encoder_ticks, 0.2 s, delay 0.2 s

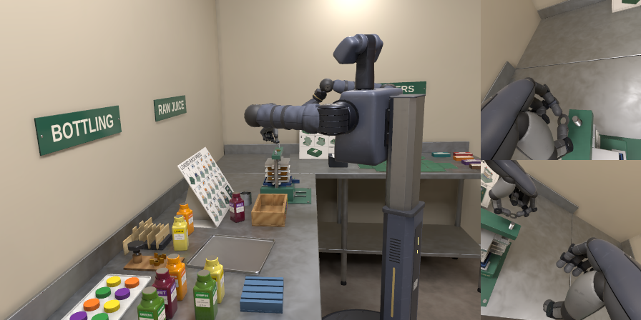R joints 124 76 -110 116 87 -65 27, 500 -320 1168, 0 0 -100, 97 26 0, 52, tips 15 13 124, 21 80 125, 4 80 125, -13 81 122, -27 83 109. L joints 91 5 -92 74 74 -53 51, 588 -155 1075, -12 -21 -97, -87 49 0, 6, tips 18 -32 107, 18 -61 108, 7 -45 64, -10 -42 57, -22 -41 52. Torso joints 763. Base. Camera -547 1422 1414, 64 -74 -21, -76 -65 -5
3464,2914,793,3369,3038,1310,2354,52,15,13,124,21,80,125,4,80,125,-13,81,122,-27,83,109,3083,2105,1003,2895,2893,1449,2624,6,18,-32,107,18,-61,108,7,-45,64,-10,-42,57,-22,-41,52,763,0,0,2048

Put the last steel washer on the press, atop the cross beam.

3464,2914,793,3369,3037,1310,2354,52,15,13,124,21,80,125,4,80,125,-13,81,122,-28,83,109,3083,2098,1001,2902,2883,1447,2642,0,18,-34,105,19,-57,106,7,-45,64,-10,-43,57,-21,-41,52,763,0,0,2048
